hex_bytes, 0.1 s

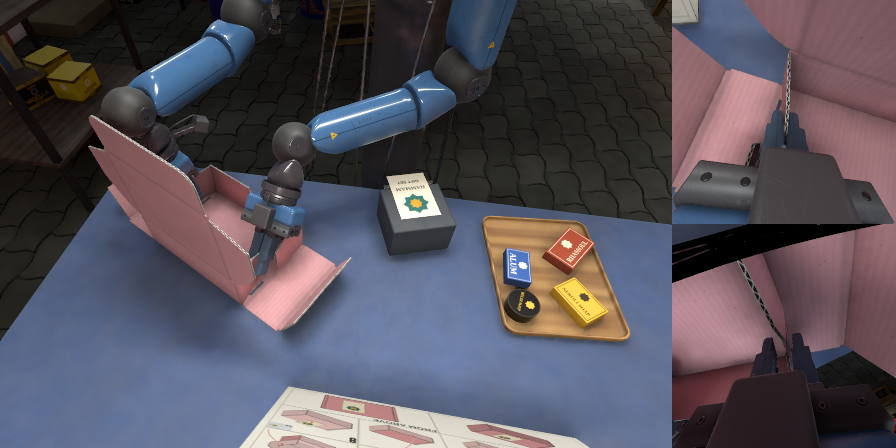R -283 594 564, 13 98 17, -78 0 63, 21. L -129 604 396, -30 73 -62, -88 3 46, 6. Base. Camera 638, 1 77 63, 100 -2 0

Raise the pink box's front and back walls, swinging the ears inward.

7D081272F80380A7FEC5D800800800800800800FFF800800800
